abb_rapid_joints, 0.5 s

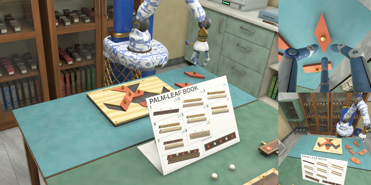R joints -27 23 8 118 -5 39 -50, 389 220 89, 0 0 -100, 3 100 0, 32, tips 0 -24 146, 21 12 146, -21 12 147. Torso joints 535. Base. Camera 1627 -1029 849, -72 48 -50, 53 85 4
MoveAbsJ [-27.3,23.2,7.8,118.4,-5.3,38.6,-49.7], vmax, fine, tool0;
g_MoveTo 32.5;
Set_thumb [0.0,-24.2,146.4];
Set_index [20.9,12.2,146.2];
Set_middle [-20.9,12.2,146.7];
Set_torso [534.8];
Set_base [0.0,0.0,0.0];

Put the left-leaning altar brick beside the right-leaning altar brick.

MoveAbsJ [-29.6,22.9,4.4,123.5,-3.6,33.5,-37.5], vmax, fine, tool0;
g_MoveTo 32.6;
Set_thumb [0.0,-23.9,146.1];
Set_index [20.8,12.2,146.2];
Set_middle [-20.6,12.1,146.0];
Set_base [0.0,0.3,0.0];
